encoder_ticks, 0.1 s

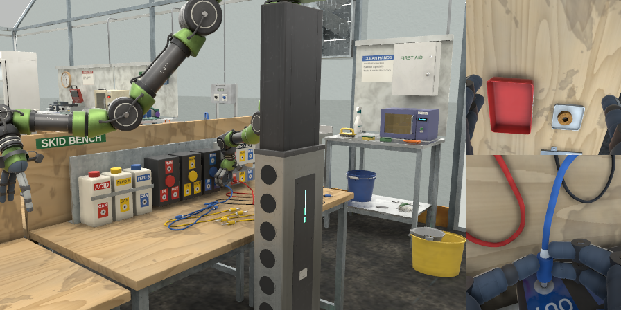R joints 17 9 69 -20 -64 -103, 514 -345 46, 10 31 -95, -11 95 30, 8, tips 0 -12 127, 12 12 130, -12 14 131. L joints 58 33 61 -36 -113 -67, 315 715 221, 0 0 -100, -100 0 0, 126, tips 0 75 145, 12 -74 147, -12 -74 147. Torso joints 830. Base. Camera -932 1218 546, 65 -74 -16, -75 -66 0
2246,2151,2830,1816,1321,873,8,0,-12,127,12,12,130,-12,14,131,2710,2425,2742,1634,760,1284,126,0,75,145,12,-74,147,-12,-74,147,830,0,0,2048

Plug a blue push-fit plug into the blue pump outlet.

2236,2188,2781,1810,1329,888,0,0,2,119,12,2,124,-12,0,124,2707,2428,2734,1634,761,1288,126,0,75,145,12,-74,147,-12,-74,147,830,0,0,2048
